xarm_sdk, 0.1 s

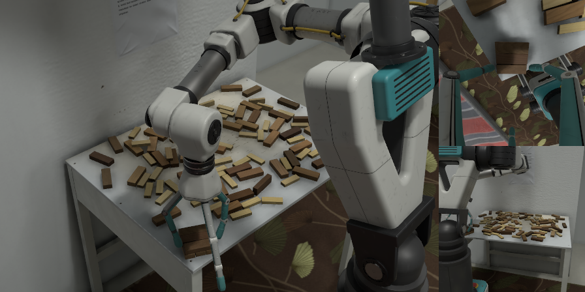R 353 117 38, -6 3 -100, -86 -51 3, 145, tips 0 -50 199, 43 24 199, -119 69 177. Base. Camera -222 681 881, 55 -59 -59, -73 -69 1
arm.set_servo_cartesian([352.7, 116.9, 37.7, 178.1, 3.4, -59.5])
arm.set_gripper_position(705)
arm.move_thumb(0.0, -49.6, 199.4)
arm.move_index(42.8, 24.5, 199.1)
arm.move_middle(-119.2, 69.3, 177.0)
base.move(0.0, 0.0, 0.0)

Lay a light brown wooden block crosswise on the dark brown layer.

arm.set_servo_cartesian([389.5, 105.9, 55.5, 178.1, 3.5, -52.5])
arm.set_gripper_position(706)
arm.move_thumb(0.0, -49.4, 199.3)
arm.move_index(42.5, 24.2, 199.1)
arm.move_middle(-119.0, 69.3, 177.1)
base.move(0.1, 0.1, 0.0)
